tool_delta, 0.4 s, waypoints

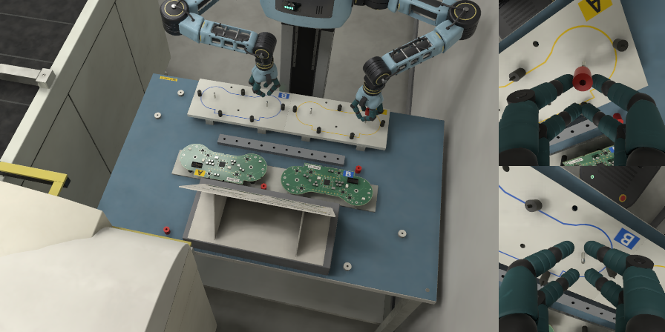R 16 1420 1142, 0 100 2, 96 0 29, 10, tips 18 -16 130, 19 10 129, -19 11 129, -19 -11 129. L 356 1420 1028, 0 100 0, 73 0 -68, 15, tips 19 16 131, 19 -15 130, -19 -7 128, -19 7 128. Base. Camera 1526, -2 86 50, 100 3 0

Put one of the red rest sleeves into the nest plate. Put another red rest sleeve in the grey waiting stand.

R500500500500500500490t501513495i500482491m500482491r500518491 L500501514500500500485t500494498i503510496m500502499r500498499 B500500500
